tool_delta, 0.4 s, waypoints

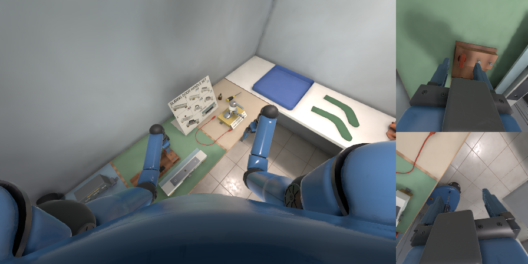R 341 716 406, 0 100 0, 100 0 10, 94. L -226 839 378, 0 100 -1, 72 0 -70, 59. Base. Camera 1684, 0 86 52, 100 0 0

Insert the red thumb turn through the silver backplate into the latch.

R500500500 L500500524500501501465 B500500500
